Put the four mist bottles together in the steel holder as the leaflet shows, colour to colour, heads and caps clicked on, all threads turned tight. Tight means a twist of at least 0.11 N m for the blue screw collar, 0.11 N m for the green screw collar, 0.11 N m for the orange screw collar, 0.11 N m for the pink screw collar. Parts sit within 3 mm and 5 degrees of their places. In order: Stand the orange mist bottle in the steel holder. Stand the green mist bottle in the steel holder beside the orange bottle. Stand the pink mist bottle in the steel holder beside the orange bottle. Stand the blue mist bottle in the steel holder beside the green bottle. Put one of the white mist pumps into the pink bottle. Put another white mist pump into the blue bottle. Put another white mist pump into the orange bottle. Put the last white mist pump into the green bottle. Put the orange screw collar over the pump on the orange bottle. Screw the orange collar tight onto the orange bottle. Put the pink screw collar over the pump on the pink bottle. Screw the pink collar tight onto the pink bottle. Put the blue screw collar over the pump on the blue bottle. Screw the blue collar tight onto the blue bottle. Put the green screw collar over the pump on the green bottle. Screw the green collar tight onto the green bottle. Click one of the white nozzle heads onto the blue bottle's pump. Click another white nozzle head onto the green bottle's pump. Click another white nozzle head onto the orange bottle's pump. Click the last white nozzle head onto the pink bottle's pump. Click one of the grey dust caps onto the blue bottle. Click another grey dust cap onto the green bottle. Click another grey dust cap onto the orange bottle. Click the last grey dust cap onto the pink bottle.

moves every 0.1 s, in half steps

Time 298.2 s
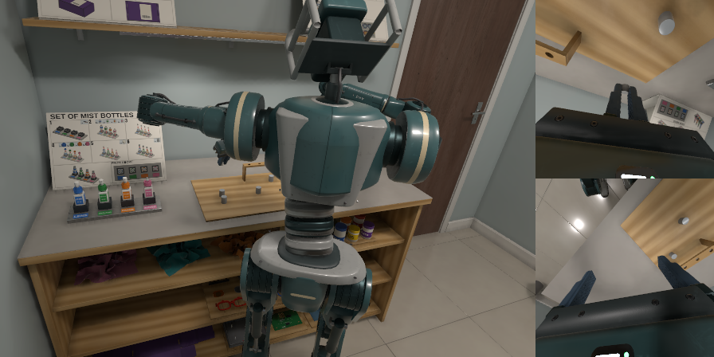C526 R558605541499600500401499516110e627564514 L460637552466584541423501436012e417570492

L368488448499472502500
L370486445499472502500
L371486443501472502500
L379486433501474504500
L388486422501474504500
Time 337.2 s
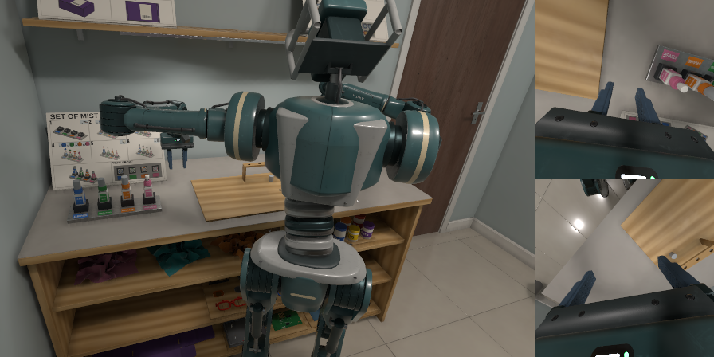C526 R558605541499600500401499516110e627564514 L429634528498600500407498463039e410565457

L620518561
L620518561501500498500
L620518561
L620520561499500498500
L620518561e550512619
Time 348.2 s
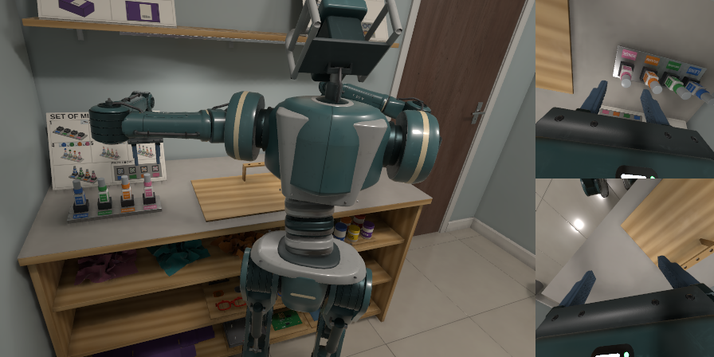C526 R558605541499600500401499517110e627564514 L406622509499600501407500462059e414563433

L565458458
L562472461
L551482468
L541486475
L525492485
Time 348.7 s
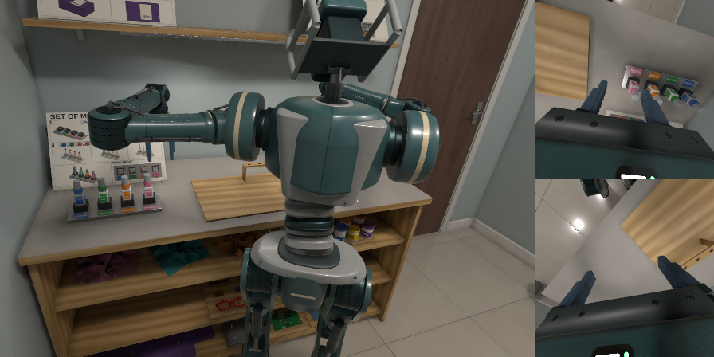C526 R558605541499600500401499516110e627564514 L420614500499600501407499462059e418562424

hold
hold
hold
hold
hold
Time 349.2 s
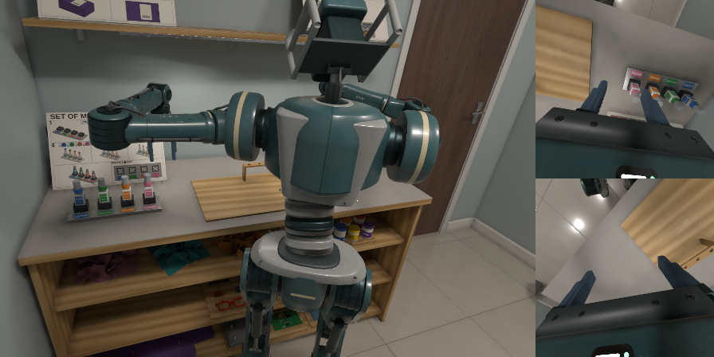C526 R558605541499600500401499516110e627564514 L422614499499600501407500462059e419562424

hold
hold
hold
hold
hold
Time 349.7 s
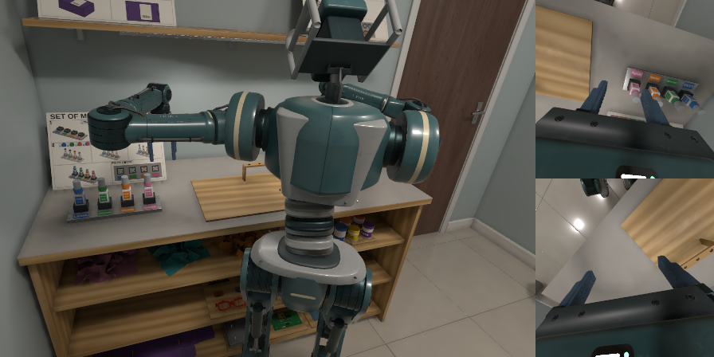C526 R558605541499600500401499516110e627564514 L422614499499600501407500462059e419562424

done
